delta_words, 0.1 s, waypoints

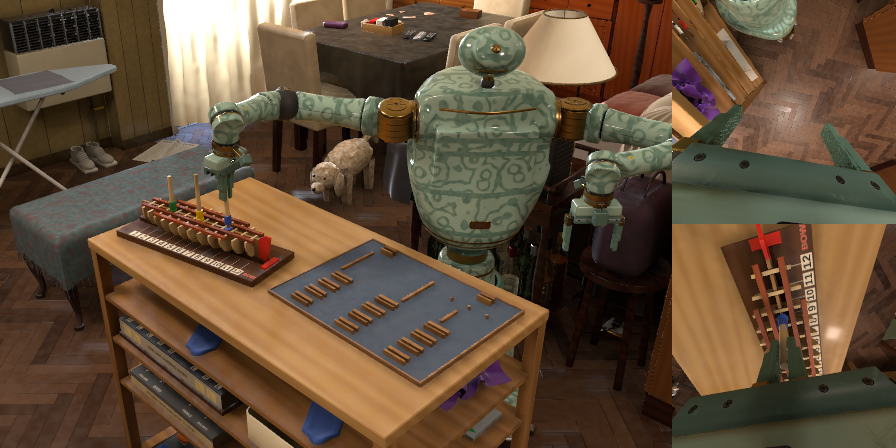R -293 827 1740, -9 99 5, -56 0 -83, 10. L 632 921 1626, 0 100 0, 100 0 0, 110. Base. Camera 1016, 0 47 88, 100 1 0

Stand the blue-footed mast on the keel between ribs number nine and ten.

R down 14 tipaway 0 close 10 L near 1 B500500500
